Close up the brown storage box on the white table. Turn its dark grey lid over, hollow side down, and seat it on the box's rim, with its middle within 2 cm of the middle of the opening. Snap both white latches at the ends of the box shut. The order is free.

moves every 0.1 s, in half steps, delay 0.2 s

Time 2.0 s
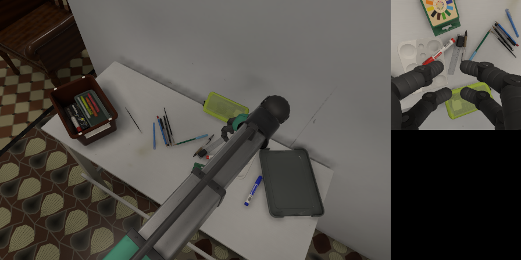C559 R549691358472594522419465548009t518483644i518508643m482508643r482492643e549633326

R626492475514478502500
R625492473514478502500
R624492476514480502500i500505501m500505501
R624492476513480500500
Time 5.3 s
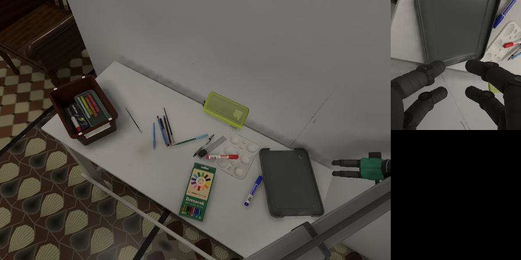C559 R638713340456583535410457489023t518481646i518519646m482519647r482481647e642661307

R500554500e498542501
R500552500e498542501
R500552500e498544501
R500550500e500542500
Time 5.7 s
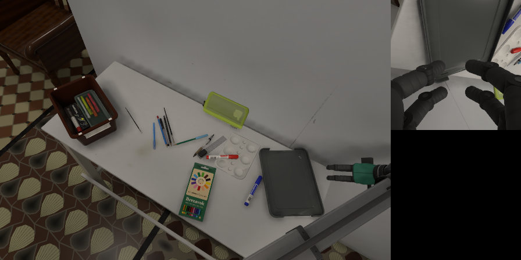C559 R638723340456583535410457489023t518481646i518519646m482519647r482481647e642671307

R500552500e498542501
R500552500e498542501
R500552500e498542501
R500550500e500542500
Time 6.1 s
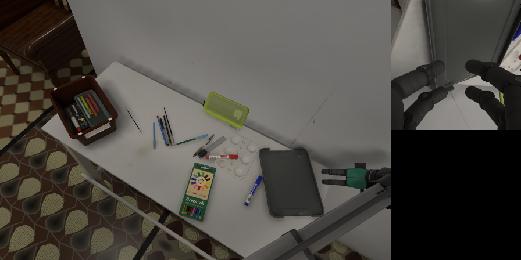C559 R638732340456583535410457489023t518481646i518519646m482519647r482481647e642681307

R500548500e501542497
R500540500e503542496
R500530500e503534496
R500518500e502518499
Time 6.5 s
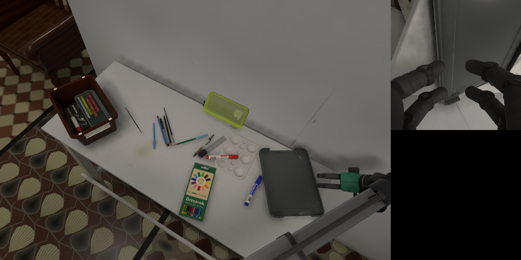C559 R638743340455582536411456489023t518481646i518519646m482519647r482481647e643691307

hold
hold
hold
hold
R498514501484496494500
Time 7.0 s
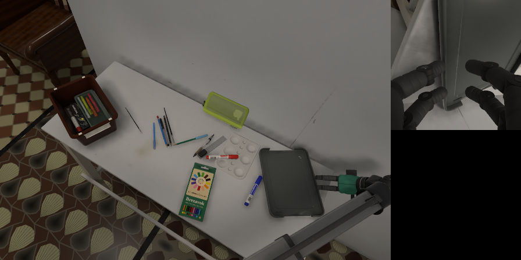C559 R638744340455582536411456489023t518481646i518519646m482519647r482481647e643693307

R497526504471494490500
R498528505466494490500
R499524503464494490500
R497522504468494484500
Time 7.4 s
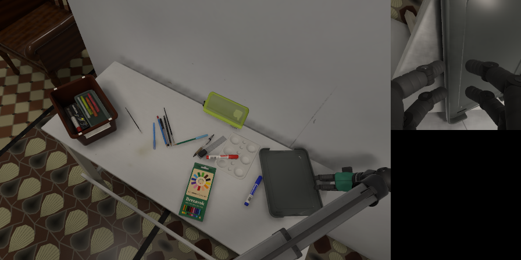C559 R637748340459589519409459493023t518481646i518519646m482519647r482481647e641693316

R497518504474496477500
R496518502484498472500
R498516501492498470500
R497510499498500481500
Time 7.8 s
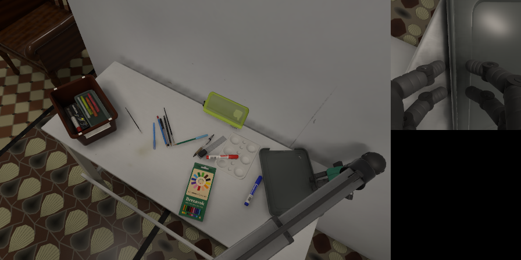C559 R638753340476597500403476497020t518483645i518519646m482519647r482482646e633693327

R497506499t500501502i500495500m500495500r500502501
Rm500496500
R498504501501500502500m500496500
Rt500501501i500495500m500495500r500502501
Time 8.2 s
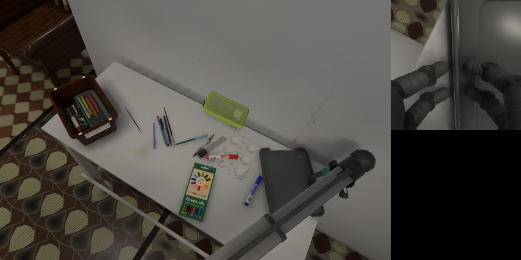C559 R638753340482598499402482497015t518486645i518517647m482517646r482485645e628693327

Rt500502501i500495500r500502501
Rt500500501i500495500m500495500r500502501
Rt500497501i500495500m500495500r500498501
Ri500495500m500495500
Ri500495500m500495500
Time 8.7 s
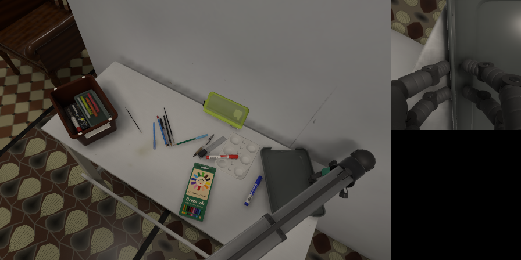C559 R637753340482598499402482497010t518486646i518512647m482512647r482485646e628693327

Ri500495500m500495500
Ri500495500m500495500
Rt500498501i500494500m500495500
R503506501m500495500
Ri500494500m500494500
hold
Rt500510496i500483492m500484492r500515494
Rt500521490i500469481m500470481r500530484
Rt500527485i500464472m500464473r500539475
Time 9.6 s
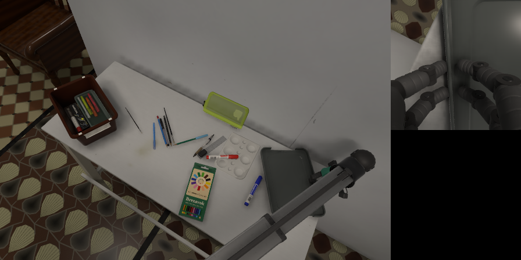C559 R637753340481598499402481497000t518487645i518503645m482504644r482487645e628693327

Ri500467475m500467476r500536477
Rt500524487
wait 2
R498498501
R498488501e499486498
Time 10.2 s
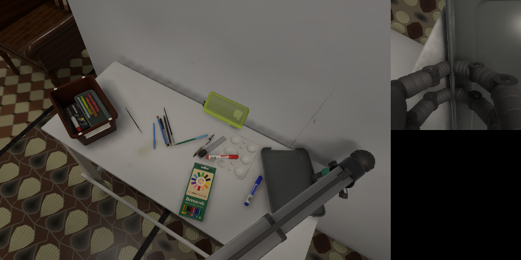C559 R637754340482598499402482497000t518488644i518503644m482503644r482489644e628693327

R500472500e502472499
R500456500e504462498
R500446500e506456499
R500440500e509456500
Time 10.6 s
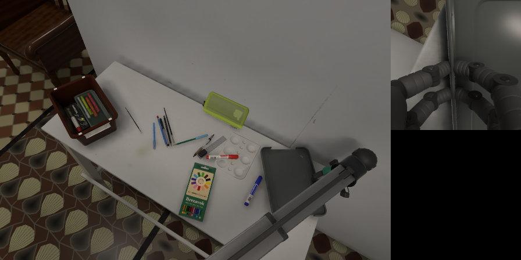C559 R637747340482598499402482497000t518489644i518503644m482503644r482489644e628688327

R500442500e506456499
R500442500e504456500
R500442500e503458501
R500444500e502458499
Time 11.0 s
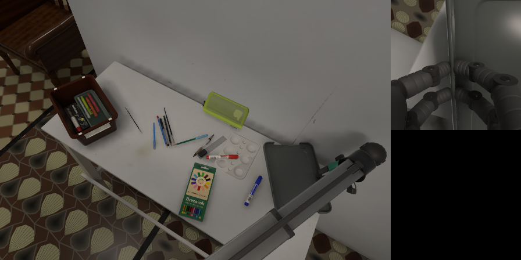C559 R637737340481598499402481497000t518489644i518503644m482503644r482489644e628678327

R500444500e502458499
R500444500e502458499
R500452500e500458500
R500464500e497464499
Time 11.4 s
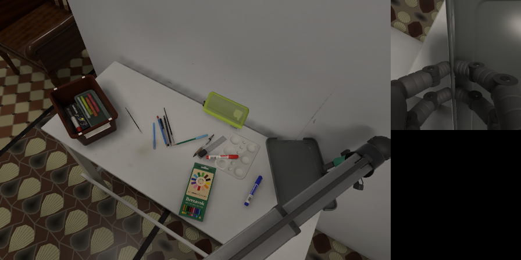C559 R637728340481598499402481497000t518489644i518503644m482503644r482489644e628668327

R500482500
hold
hold
hold
